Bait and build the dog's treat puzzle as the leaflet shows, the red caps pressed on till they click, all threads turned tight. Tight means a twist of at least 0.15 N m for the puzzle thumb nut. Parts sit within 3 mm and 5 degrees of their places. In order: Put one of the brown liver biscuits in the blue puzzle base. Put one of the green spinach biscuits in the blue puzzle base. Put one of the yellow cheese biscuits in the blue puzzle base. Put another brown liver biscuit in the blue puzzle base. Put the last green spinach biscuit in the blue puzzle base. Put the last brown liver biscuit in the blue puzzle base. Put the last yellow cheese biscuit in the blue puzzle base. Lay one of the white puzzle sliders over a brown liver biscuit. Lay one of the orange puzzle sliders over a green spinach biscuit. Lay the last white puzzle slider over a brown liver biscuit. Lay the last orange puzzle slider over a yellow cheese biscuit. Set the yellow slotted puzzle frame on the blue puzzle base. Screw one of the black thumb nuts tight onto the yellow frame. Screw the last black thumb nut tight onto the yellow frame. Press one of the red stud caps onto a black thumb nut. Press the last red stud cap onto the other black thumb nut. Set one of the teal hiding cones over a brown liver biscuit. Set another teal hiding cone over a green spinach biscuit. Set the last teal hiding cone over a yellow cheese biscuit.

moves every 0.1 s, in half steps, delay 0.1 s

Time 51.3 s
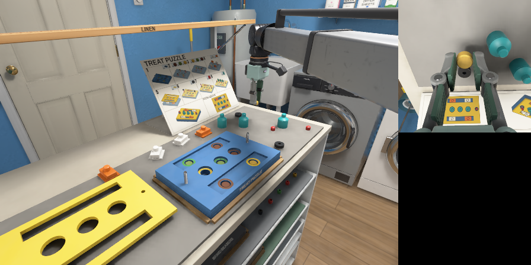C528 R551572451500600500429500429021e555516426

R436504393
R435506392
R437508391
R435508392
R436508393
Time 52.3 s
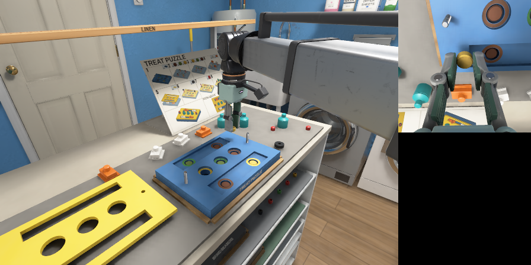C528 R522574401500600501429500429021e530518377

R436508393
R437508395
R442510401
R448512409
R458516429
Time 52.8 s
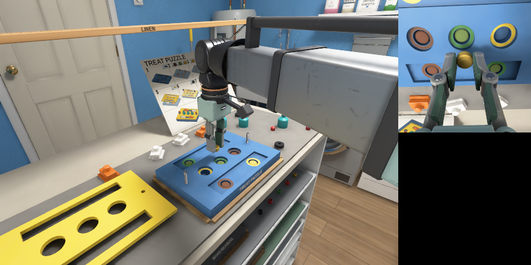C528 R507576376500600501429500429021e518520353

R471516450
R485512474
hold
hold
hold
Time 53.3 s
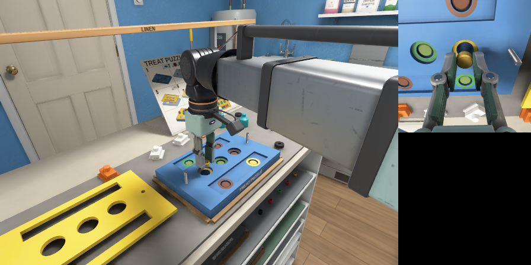C528 R501579365500600500429500429021e514523343

R498510501
R498518501
R498524501
R500522500
R502516499
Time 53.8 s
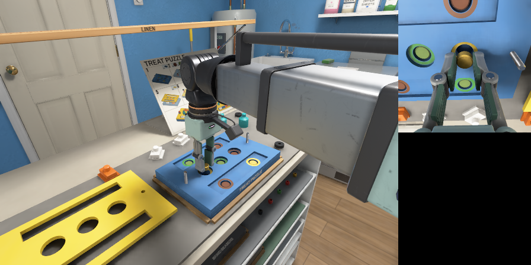C528 R501583366500600500429500429021e514525344

R500508500500500500509
R500504500
hold
hold
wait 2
R495478516500496500505
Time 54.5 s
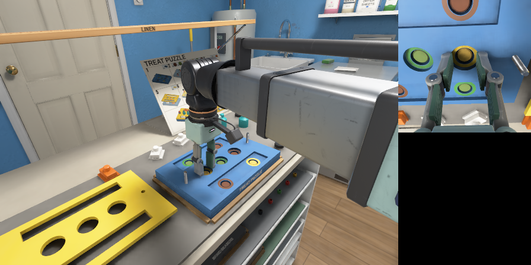C528 R501584365500600500429500429030e514527344

R486458536500492500520
R474456569500486500500
R465470596499484498536
R459486616500482500500
R458496622500480500500
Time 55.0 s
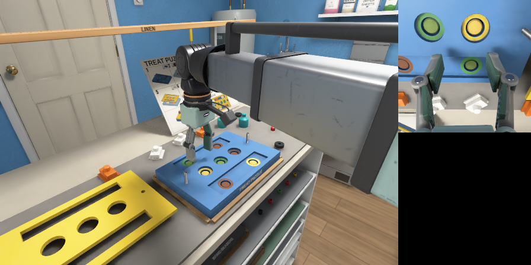C528 R497578376500600500435500424067e509521354

R458502622500480500500
R457506620500480500500
R459508616500482500500
R462510608502484499500
R469514587502486499500
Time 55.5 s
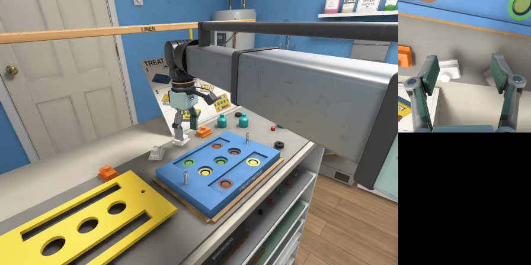C528 R487578404500600499447499415067e499521382

R477518565503488501500
R486514536
hold
R499502503500500500500
hold
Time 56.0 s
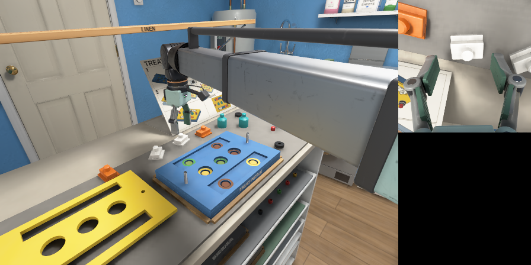C528 R482581417500600500454500411067e494524395

hold
R495522498
R491540495
R492550497
R496542500
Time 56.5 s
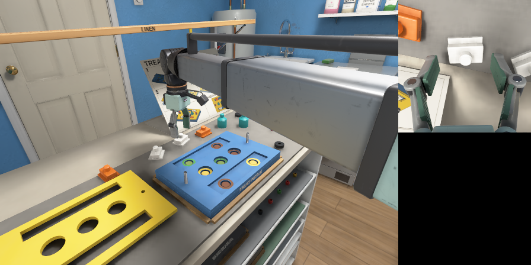C528 R481586417500600500454500411067e493529395

R498526501
R500516500
hold
hold
R500500500500500500460
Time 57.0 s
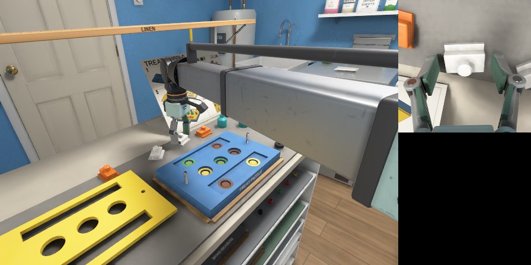C528 R481590417500600500454500411067e493532395

R500500500500500500460
R500500500500500500460
R500500500500500500460
R500500500500500500490
R500500500500500500490
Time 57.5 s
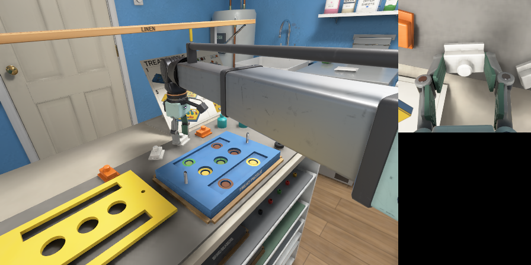C528 R481590417500600500454500411049e493532395

R500500500500500500490
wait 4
R506476495500504500500
R519454488500510500500
R546442471500518500500
R572450456500522500500
R589464445500524500500
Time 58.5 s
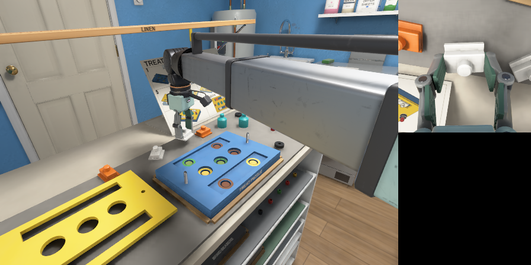C528 R486583414500600500447500415049e496527392

R596476441500526500500
R591486444500524500500
R580492449500522500500
R564500462499516498500
R547508472499512498500
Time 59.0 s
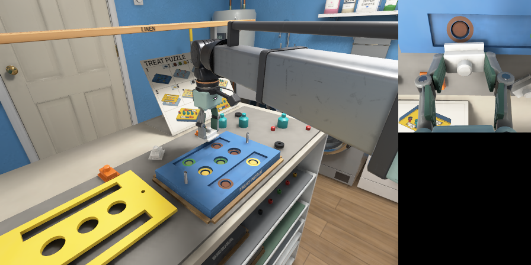C528 R508578400500600501432500427049e517522377

R526508485
R510504493500504500500
hold
R500500500
hold
R500502500
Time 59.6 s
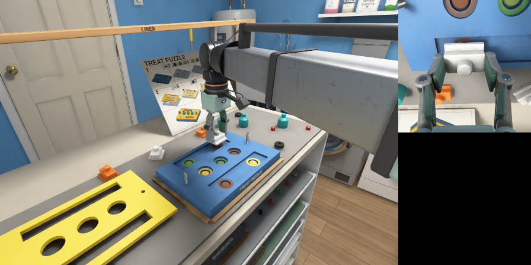C528 R511579399500600500429500429049e520522375

R500508500
R500516500
R500522500
R500524500
R500518500
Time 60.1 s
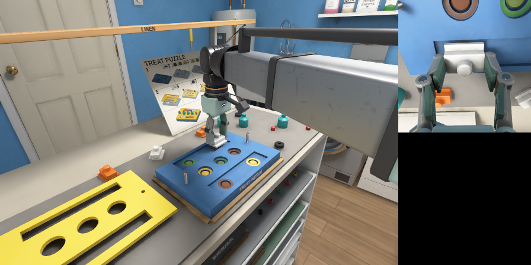C528 R511582399500600500429500429049e520525375

R500510500500498500510
R500504500500498500509
hold
hold
hold
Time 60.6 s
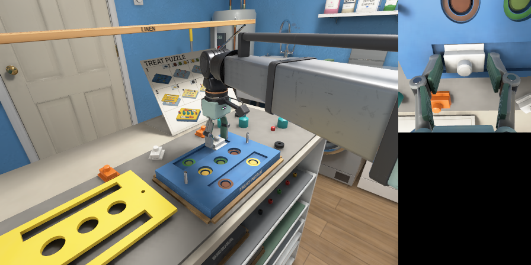C528 R511584399500600500430500429058e520527375

hold
R500474500
R498452505500500500505
R490448534
R480466568500502500510
R472488597
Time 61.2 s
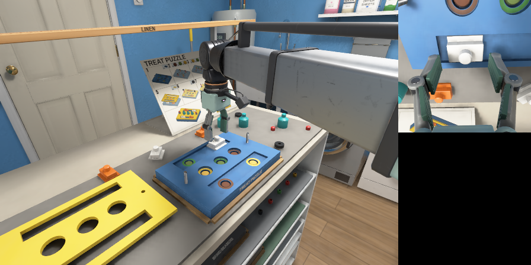C528 R510577402500600500430500429066e519520381

R469504605
R469512600
R471518590
R477520571
R486522552
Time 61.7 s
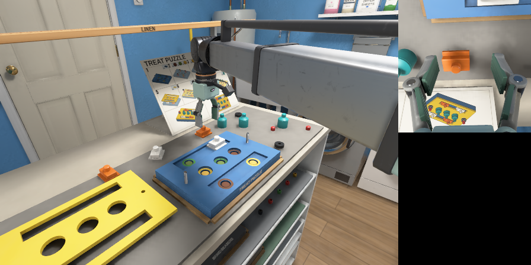C528 R503578424500600500429500429068e512522402

R492516529
hold
hold
R500500500
hold
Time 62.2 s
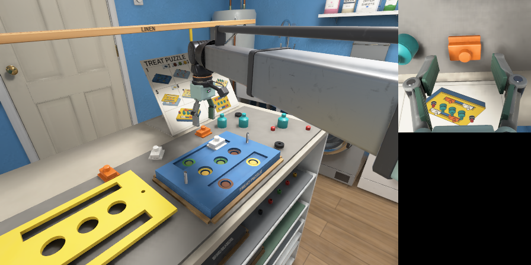C528 R502581429500600500429500429068e511524406

R500504500
R496520504
R493540508
R493548508
R497542504
R500526500
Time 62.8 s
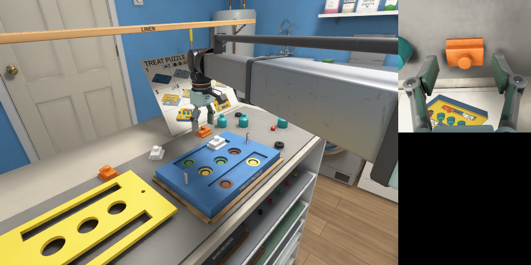C528 R501587430500600500429500429068e510529407

R500516500
R500506500
hold
R500500500500500500460
R500500500500500500460
R500500500500500500460
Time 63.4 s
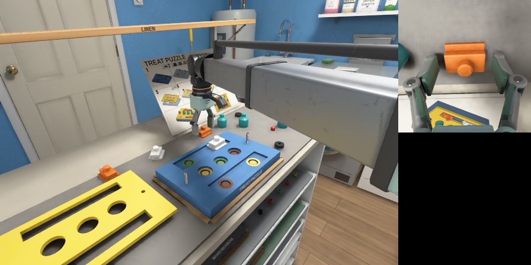C528 R501590430500600500429500429068e510532407

R500500500500500500460
R500500500500500500460
R500500500500500500490
R500500500500500500490
R500500500500500500490
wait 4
R497474486
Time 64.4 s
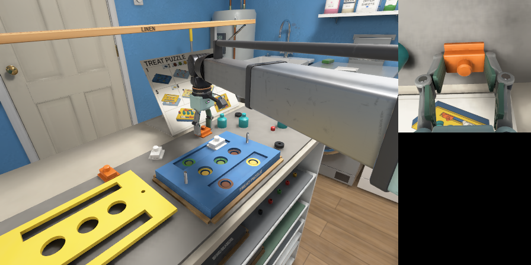C528 R501590430500600500429500429049e510532407

R492452466
R486444431
R480454401
R474468381
R475478374
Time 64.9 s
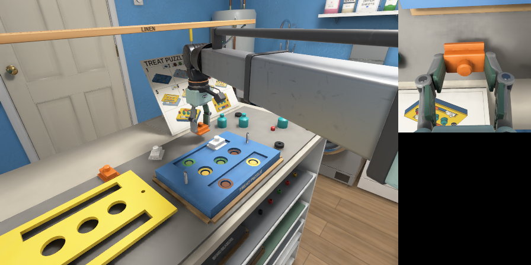C528 R497580414500600501429501429049e507523391

R473486373
R473488373
R474492379
R477496391
R484504414
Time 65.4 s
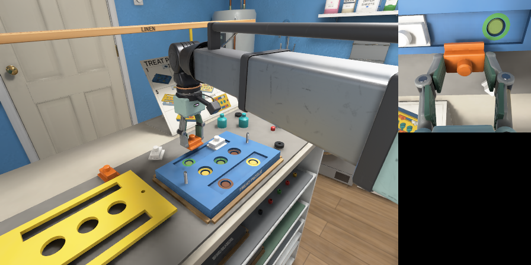C528 R492578386500600501429501429049e504521363

R487508437
R492508466
hold
R499502498
hold
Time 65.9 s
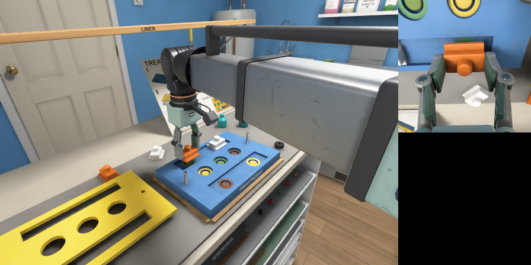C528 R490579377500600500429500429049e503522356

hold
R500508500
R499514498
R499522498
R500524500
R500520500
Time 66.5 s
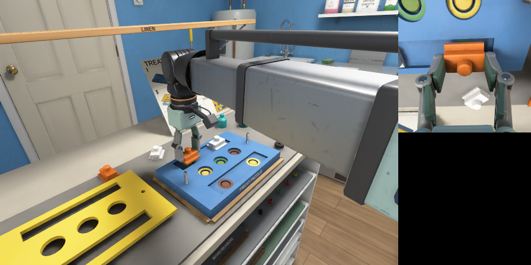C528 R490581377500600500429500429049e503524356

R500510500500500500510
R500504500500500500509
hold
hold
hold
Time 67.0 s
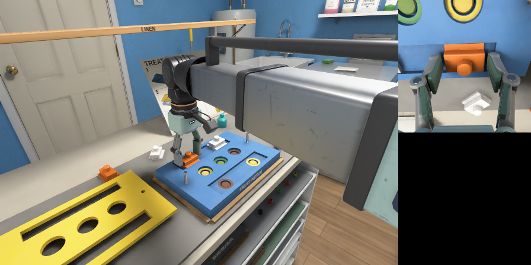C528 R490584377500600500429500429058e503527356

hold
R500474500
R496452502500496500500
R484448512500484500503
R470464524500472500506
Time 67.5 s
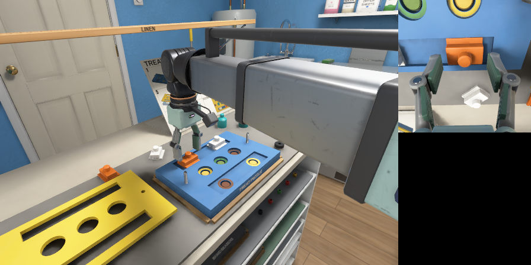C528 R490579378500600500430500428058e502523356

R458484537500462500500
R452496539500460500503
R451502540500460500500
R451506540500460500500
R452508539500460500500
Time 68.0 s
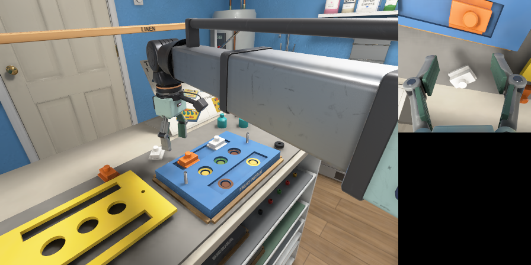C528 R480576386500600500454500411067e494519363

R452510539500460500500
R451510540500460500500
R452512539500462500500
R458516537500464500500
R466520530500468500500
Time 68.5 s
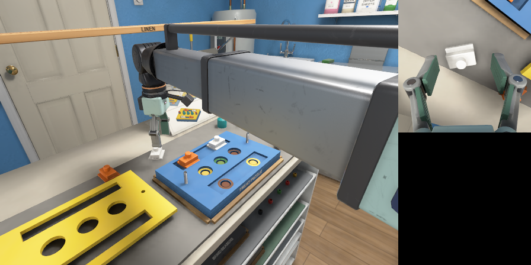C528 R468578395500600500484500401067e483521373

R478516518500478500500
hold
hold
R500500500
hold
R500504500
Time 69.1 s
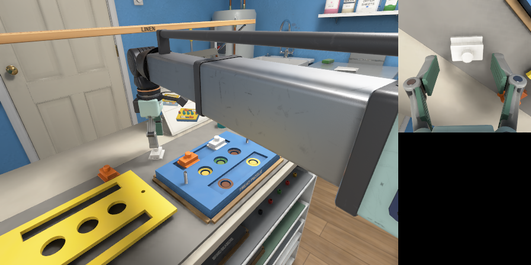C528 R465581398500600500497500400067e478524377

R494520496
R488540495500498500500
R488548495
R495542498
R499528498
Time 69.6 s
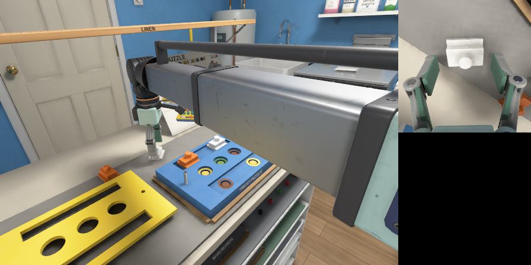C528 R463587397500600500498500400067e477529376

R500516500
hold
hold
R500500500500500500460
R500500500500500500460
R500500500500500500460
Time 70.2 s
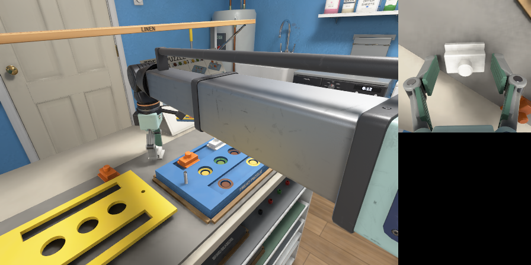C528 R463590397500600500498500400067e477532376

hold
R500500500500500500460
R500500500500500500490
R500500500500500500490
R500500500500500500490
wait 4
R504472496500506500500
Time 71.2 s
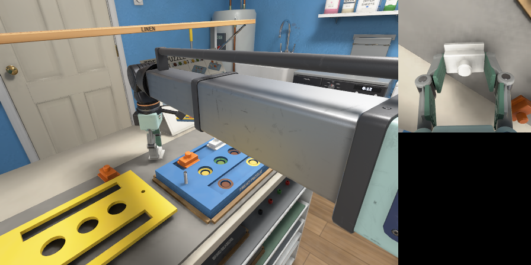C528 R463590397500600500498500400049e477532376

R511446490500514500500
R531424471500524500500
R551426455500530500500
R571438436500534500500
R582456426500534500500
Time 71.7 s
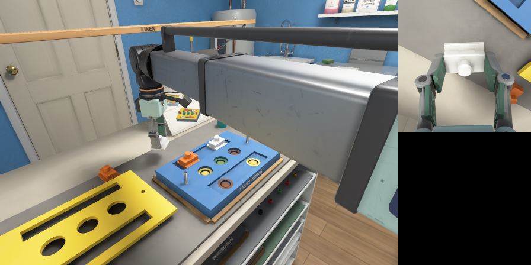C528 R470577391500600500482500402049e482522372

R588472421500536500500
R590484420500536500500
R592494419500536500500
R592502419500536500500
R592510421498536501500
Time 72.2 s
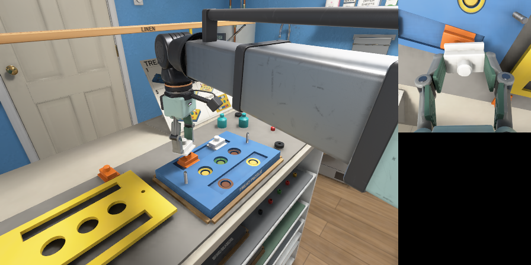C528 R492572371500600501452500412049e505517349

R591516423497534499500
R585518429499532498500
R576520438499528498500
R557524454500522500500
R539528470500518500500
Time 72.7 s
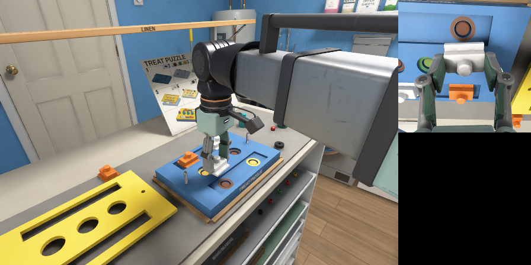C528 R510576357500600500434500425049e520519336

R520520486
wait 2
R500500500
hold
R500502500
R500508500
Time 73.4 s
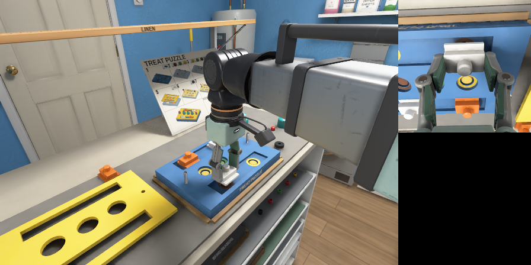C528 R513579354500600500429500429049e525523332

R500514500
R500520500
R500524500
R500520500
R500512500500500500510
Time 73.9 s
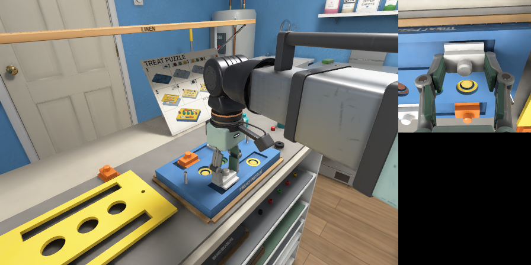C528 R513583354500600500429500429049e525525332

R500504500500500500509
hold
hold
hold
hold
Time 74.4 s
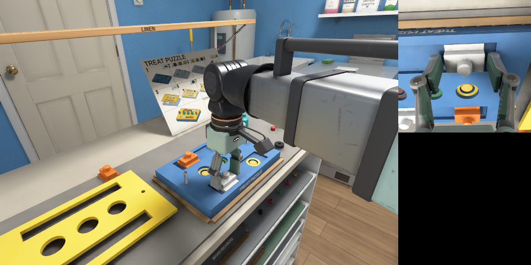C528 R513584354500600500429500429058e525527332

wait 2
R500472500
R492446502500500500497
R462438510
R425450519500498500495
R397470526
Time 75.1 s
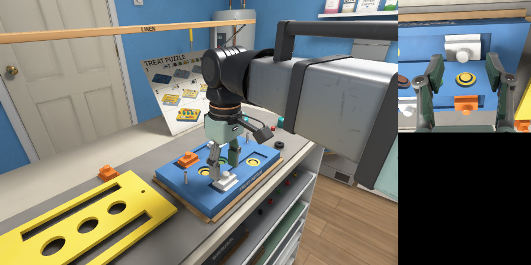C528 R511577354500600500429500429055e523521332

R383486529500498500497
R380498528
R380502528500498500497
R381506530
R381508530
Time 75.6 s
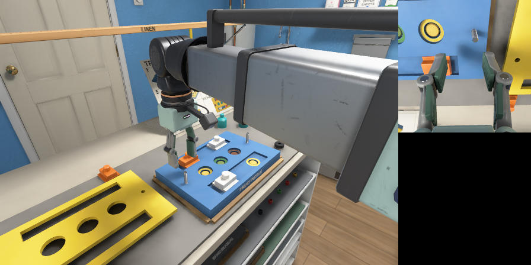C528 R486573361500600500430500428046e500517340

R381510530
R381510530499498503500
R381512530
R383512529
R388514526500498500500
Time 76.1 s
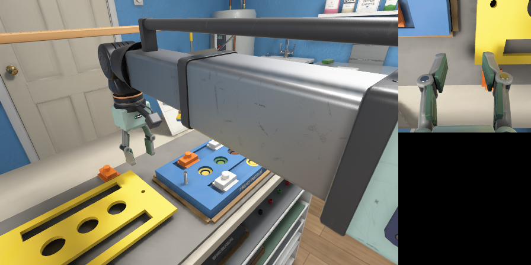C528 R458575368500600500431500427046e474519349

R396514525
R416518519
R438520515
R466514508
hold
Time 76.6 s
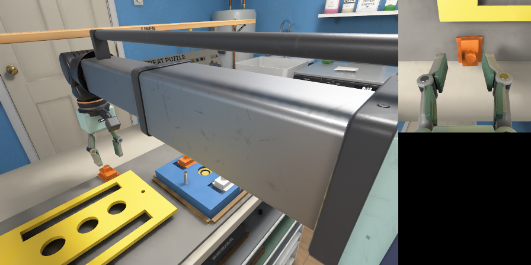C528 R436579373500600500432500427046e453522355

hold
hold
R497522499
R494544501500498500500
R494554501
